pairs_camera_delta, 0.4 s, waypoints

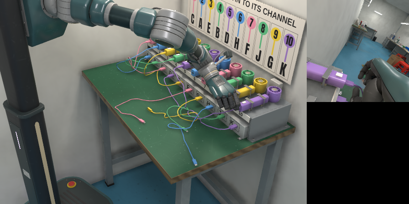R 291 27 1357, 35 86 38, 33 27 -91, 11, tips 18 29 107, 17 65 108, 7 44 70, -10 40 65, -22 39 58. Base. Camera 892, 0 -83 -55

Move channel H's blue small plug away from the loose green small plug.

position x=-11 y=-12 z=-16 thumb thumb_x=+0 thumb_y=-1 thumb_z=-1 index index_x=+0 index_y=+0 index_z=+0 middle middle_x=-1 middle_y=-1 middle_z=+4 ring ring_x=+0 ring_y=+0 ring_z=+1 little little_x=+0 little_y=+0 little_z=+0 | base forward=+0 left=+0 turn_left=-0.1
